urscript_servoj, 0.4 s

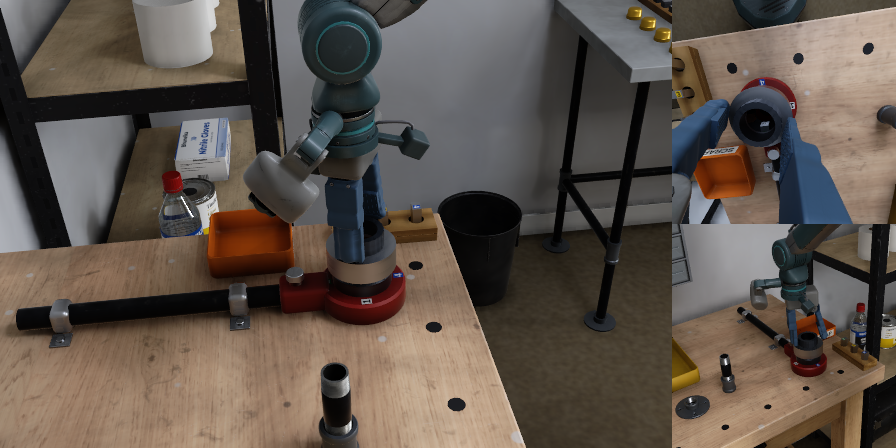R joints 13 44 86 0 50 25, 639 -145 97, -1 0 -100, 62 78 -1, 65. Torso joints 249. Camera 862 514 594, -25 -79 -55, -94 33 -5
servoj([0.2331, 0.7723, 1.4969, -0.0023, 0.8778, 0.4414])
rq_move(71)
set_torso([0.249])

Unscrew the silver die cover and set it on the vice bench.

servoj([0.2687, 0.8063, 1.4293, -0.0013, 0.9066, 1.3548])
